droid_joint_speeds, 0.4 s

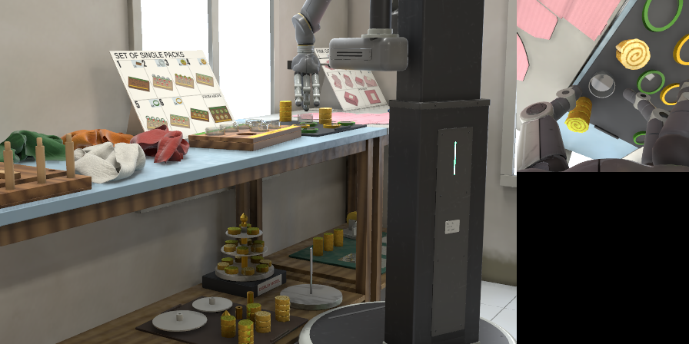R joints 17 55 14 81 -30 54 -165, 698 -93 75, 0 0 -100, -88 47 0, 74, tips 0 -50 176, 30 125 157, 0 47 178, -30 125 157. Torso joints 794. Base. Camera -1518 1248 277, 87 -45 -17, -46 -89 -1

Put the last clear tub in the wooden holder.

[-0.01, 0.11, -0.01, -0.02, 0.00, -0.10, 0.05, 0.61, 0.000, 0.012, 0.000, 0.000, 0.000, 0.000, 0.000, -0.014, 0.000, 0.000, 0.000, 0.000, 0.000, 0.000, 0.000, 0.000]
